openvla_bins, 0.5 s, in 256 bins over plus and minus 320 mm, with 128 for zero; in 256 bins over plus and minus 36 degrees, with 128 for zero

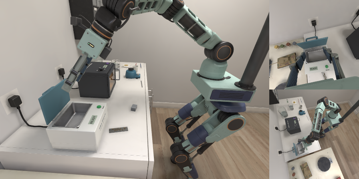R -208 -31 462, -59 73 35, -2 -44 90, 74. Camera 422, 3 -89 -45

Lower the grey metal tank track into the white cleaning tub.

166 151 143 128 106 130 126
